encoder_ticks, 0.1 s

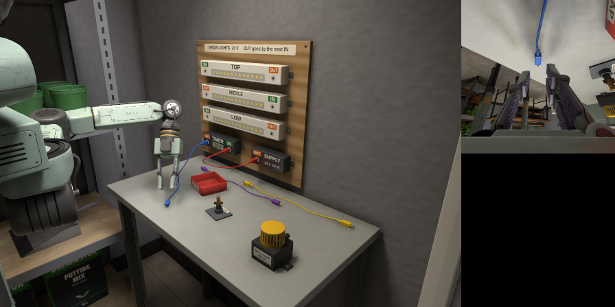R joints -73 99 91 94 -127 -104 117, 615 153 870, -40 -33 -85, 64 -77 0, 28. Torso joints 609. Base. Camera 80 -639 1323, 68 64 -35, 68 -73 -2
1218,3173,3080,3117,609,869,3376,28,609,0,0,2048

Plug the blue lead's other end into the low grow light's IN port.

1217,3167,3082,3121,615,872,3378,28,609,0,0,2048
